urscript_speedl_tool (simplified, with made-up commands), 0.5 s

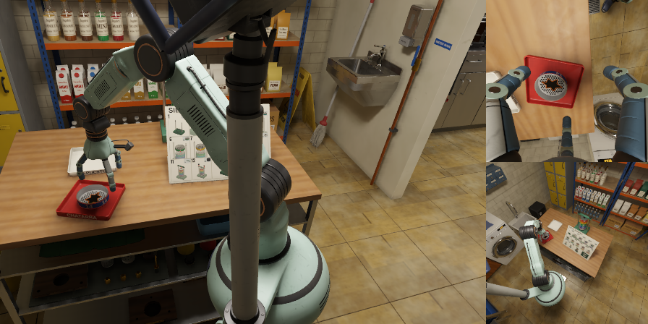R -393 724 905, 0 100 0, -39 0 -92, 123, tips 0 -69 147, 60 35 147, -60 34 147. Base. Camera 879, 5 57 82, 100 -8 0

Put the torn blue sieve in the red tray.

speedl(in_tool([0.078, 0.009, -0.066, 0.00, 0.00, 0.00]), a=5)
rq_move(35)
set_thumb([0.000, 0.000, 0.000])
set_index([0.000, 0.000, 0.000])
set_middle([0.000, 0.000, 0.000])
set_base([0.000, 0.000, 0.000])
